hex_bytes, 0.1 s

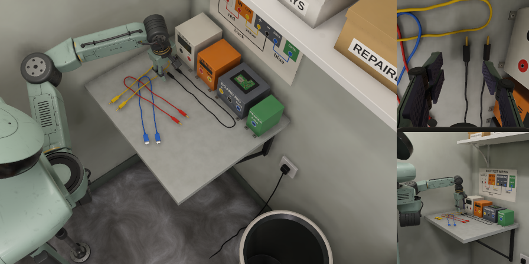R -78 1133 922, 10 98 18, 72 -20 66, 54. Base. Camera 1196, 2 86 50, 100 -3 0

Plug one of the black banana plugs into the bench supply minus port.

7F782A84489B7DF7EDCC3800800800
